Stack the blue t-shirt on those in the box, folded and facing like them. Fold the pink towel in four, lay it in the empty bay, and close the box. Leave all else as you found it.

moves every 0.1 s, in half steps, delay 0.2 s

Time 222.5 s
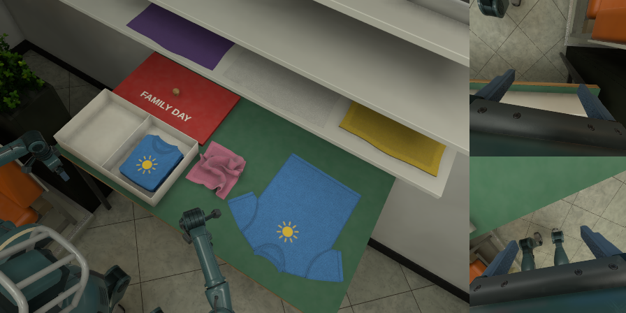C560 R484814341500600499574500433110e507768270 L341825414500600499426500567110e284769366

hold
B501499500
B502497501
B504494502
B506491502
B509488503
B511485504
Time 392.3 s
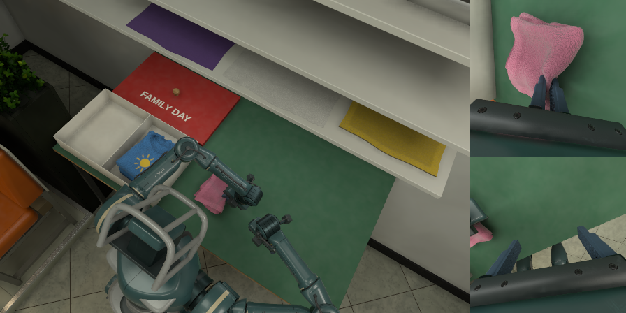C560 R543815341504600508568503427100e581771274 L510846398455583531569555453009e473772412

L480446508490488484500
L477446508490486481500
L476448509490484481500e436468529
L474446511489484483500e434470524
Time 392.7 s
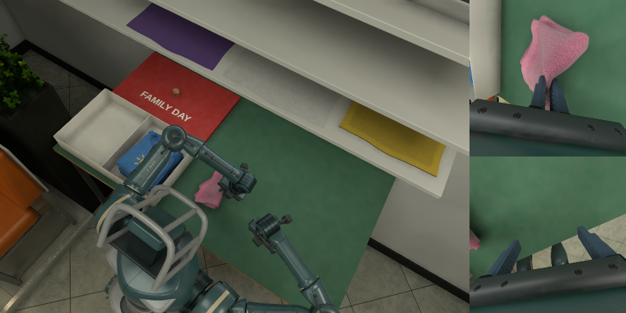C560 R543815341504600508568503427100e581771274 L506834399462590523577544454009e462765419

L474448511489484483500e435476521
L476448509492482483500
L479446507493480484500
L480444505495478486500
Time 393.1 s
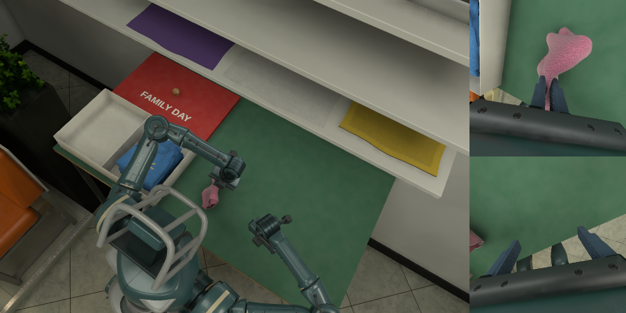C560 R543815341504600508568503427100e581771274 L501822401473595512587530460009e448759424

L479444507496476487500
L477444505497476486500
L479444504497476486500e452478499
L483450503497478489500e460480496
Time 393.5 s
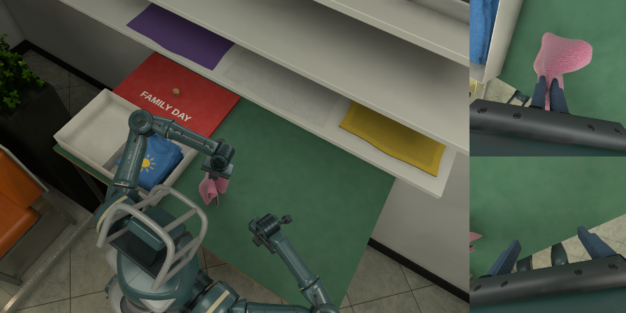C560 R543815341504600508568503427100e581771274 L496811403482598505595519474009e436756426

L487458501497482491500e469486497
L490470501497486494500
L493480501499490496500
L497490500500494497500
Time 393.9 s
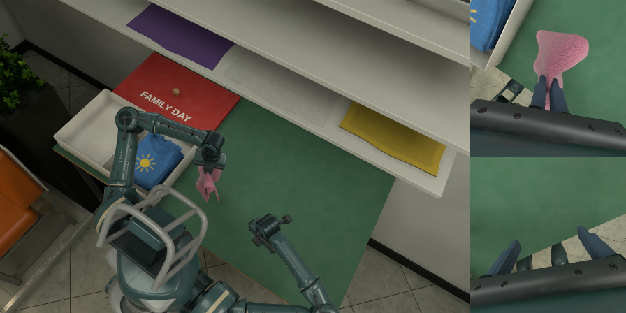C560 R543815341504600508568503427100e581771274 L492800403490600501599510488009e427752426

L500496500
hold
hold
hold
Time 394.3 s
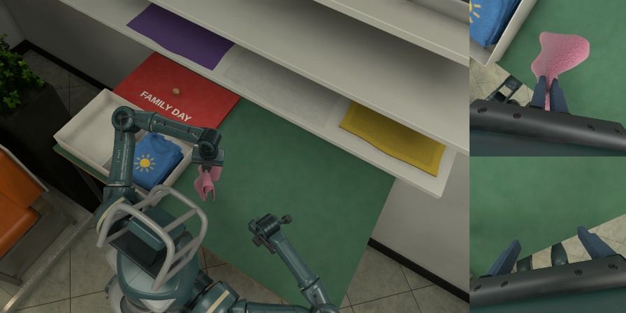C560 R543815341504600508568503427100e581771274 L491797403492600500599508493009e425751426

hold
hold
hold
hold
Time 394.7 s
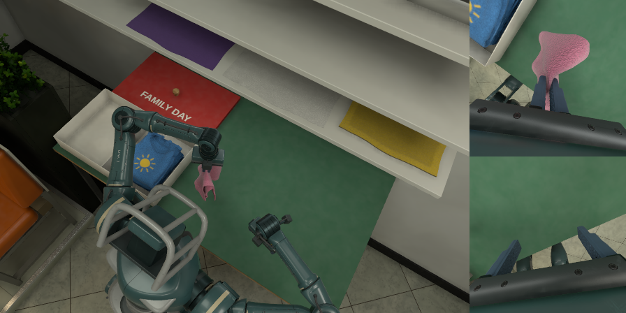C560 R543815341504600508568503427100e581771274 L491797403492600500599508493009e425751426

hold
hold
hold
hold
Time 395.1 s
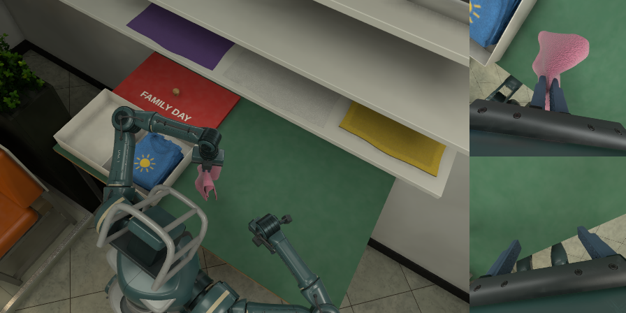C560 R543815341504600508568503427100e581771274 L491797403492600500599508493009e425751426

hold
hold
hold
hold
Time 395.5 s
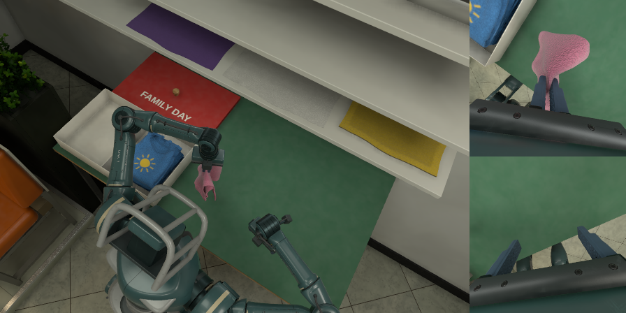C560 R543815341504600508568503427100e581771274 L491797403492600500599508493009e425751426

hold
hold
hold
hold
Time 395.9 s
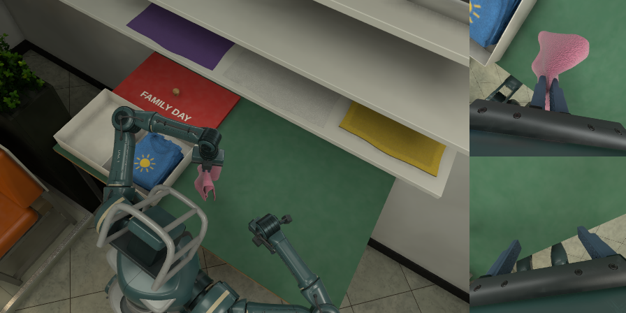C560 R543815341504600508568503427100e581771274 L491797403492600500599508493009e425751426

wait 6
L496496499500492497500
L492490500500484494500
L487484498502478493500
L485480495502474493500
L482480495502470493500
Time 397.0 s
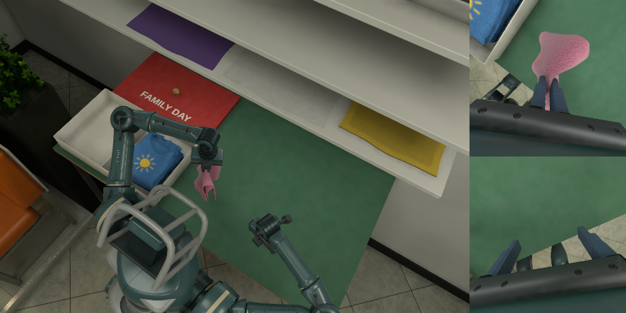C560 R543815341504600508568503427100e581771274 L490796403494600500600506498009e423751426

L482480495500470492500
L483482497499474493500
L486484497500478494500e479488493
L490488498501484496500
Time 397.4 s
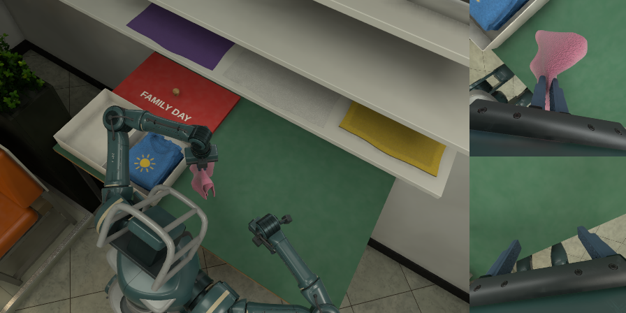C560 R543815341504600508568503427100e581771274 L487792402500600501598500518009e417750425

L493492498500488497500
hold
hold
hold
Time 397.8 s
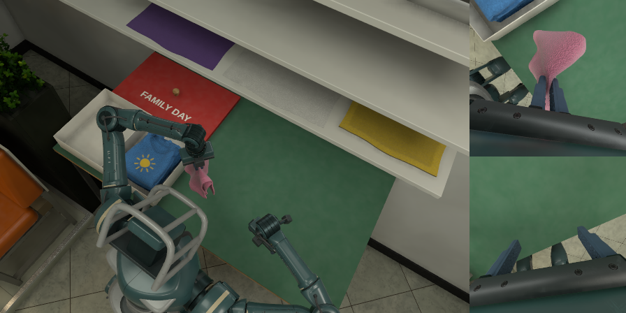C560 R543815341504600508568503427100e581771274 L484789402503600501595497530009e413748424

hold
hold
B500502502
B502507506
